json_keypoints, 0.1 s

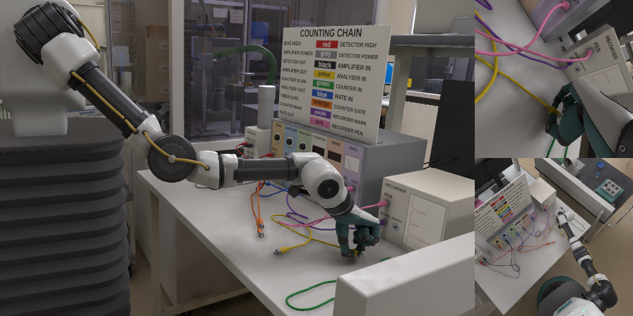R 628 -409 810, 8 -25 -97, 95 32 0, 2, tips 18 33 106, 20 56 108, 7 45 62, -10 42 56, -22 42 51. Base. Camera 68 -1075 1266, 35 90 -27, 93 -35 3
{"arm": {"points": [618.2, -379.2, 926.0, 617.6, -412.3, 810.1, 638.9, -405.2, 810.1], "thumb": [17.7, 33.0, 106.3], "index": [19.6, 55.7, 108.3], "middle": [6.6, 45.2, 62.5], "ring": [-10.0, 41.7, 56.2], "little": [-21.8, 41.6, 50.7]}, "base": [0.0, 0.0, 0.000]}

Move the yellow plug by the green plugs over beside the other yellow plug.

{"arm": {"points": [611.6, -381.0, 932.1, 605.6, -412.6, 816.1, 625.4, -409.6, 816.0], "thumb": [17.7, 33.2, 104.3], "index": [20.7, 47.5, 103.1], "middle": [6.6, 45.1, 62.5], "ring": [-10.2, 43.6, 55.3], "little": [-21.3, 41.3, 50.8]}, "base": [-0.2, 0.2, 0.000]}
